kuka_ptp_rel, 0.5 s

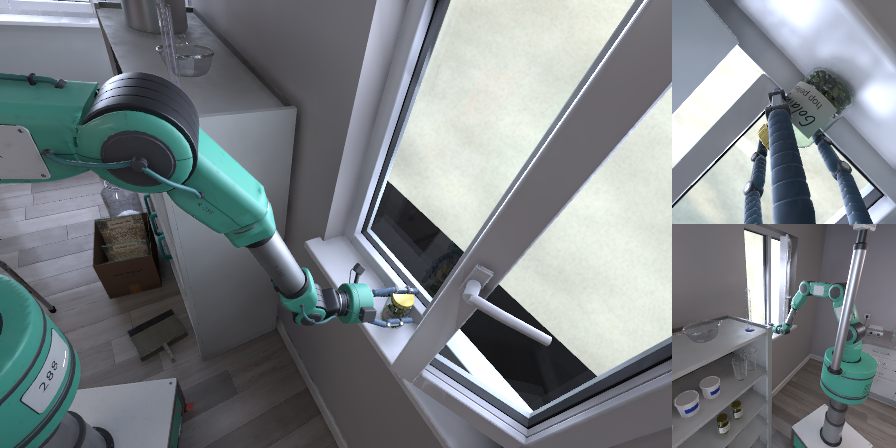R joints -4 29 52 74 0 -53 90, 987 67 1067, 98 7 -21, -21 -2 -98, 83. Torso joints 286. Camera 563 -367 1803, 26 69 -68, 97 -19 18

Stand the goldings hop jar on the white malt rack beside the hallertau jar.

PTP_REL {A1 -0.11, A2 -2.56, A3 0.47, A4 2.22, A5 0.14, A6 -0.13, A7 -0.10}
GRIP(43.4)
